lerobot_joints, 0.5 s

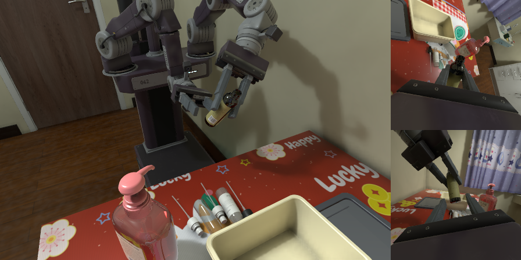R joints -30 54 120 -146 88 155, 590 -48 846, 100 -7 6, -9 -93 36, 57. L joints -7 52 52 48 50 -31, 667 -39 887, 43 -63 -65, -38 -78 50, 34. Torso joints 471. Camera 1075 -279 1147, -77 31 -55, 41 91 -6
{"right_j1.pos": -30.4, "right_j2.pos": 54.3, "right_j3.pos": 119.6, "right_j4.pos": -145.7, "right_j5.pos": 88.4, "right_j6.pos": 155.4, "right_grip.pos": 52, "left_j1.pos": -7.2, "left_j2.pos": 52.0, "left_j3.pos": 52.3, "left_j4.pos": 48.5, "left_j5.pos": 49.6, "left_j6.pos": -31.4, "left_grip.pos": 31, "t1.pos": 471.5}

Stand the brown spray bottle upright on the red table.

{"right_j1.pos": -29.4, "right_j2.pos": 47.9, "right_j3.pos": 120.4, "right_j4.pos": -135.9, "right_j5.pos": 79.0, "right_j6.pos": 146.1, "right_grip.pos": 34, "left_j1.pos": -4.4, "left_j2.pos": 52.8, "left_j3.pos": 66.0, "left_j4.pos": 69.2, "left_j5.pos": 37.7, "left_j6.pos": -71.2, "left_grip.pos": 27, "t1.pos": 471.4}
